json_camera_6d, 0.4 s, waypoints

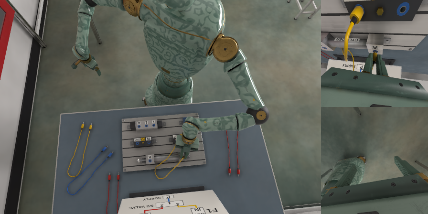R -457 -252 1280, -2 34 94, -83 -53 17, 110. L 121 256 998, -11 81 58, 99 17 -4, 12. Base. Camera 1904, 2 -34 -94
{"right": {"position": [-0.457, -0.252, 1.280], "rotation": [-0.559, 0.777, -0.290, -0.829, -0.531, 0.174], "gripper": 0.110}, "left": {"position": [0.121, 0.256, 0.998], "rotation": [0.131, -0.564, 0.815, 0.985, 0.166, -0.044], "gripper": 0.012}, "base": [0.000, 0.000, 0.000]}

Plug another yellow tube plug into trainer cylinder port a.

{"right": {"position": [-0.457, -0.251, 1.280], "rotation": [-0.559, 0.777, -0.290, -0.829, -0.531, 0.173], "gripper": 0.110}, "left": {"position": [0.122, 0.261, 1.011], "rotation": [0.133, -0.570, 0.811, 0.985, 0.166, -0.045], "gripper": 0.000}, "base": [0.000, 0.000, 0.000]}
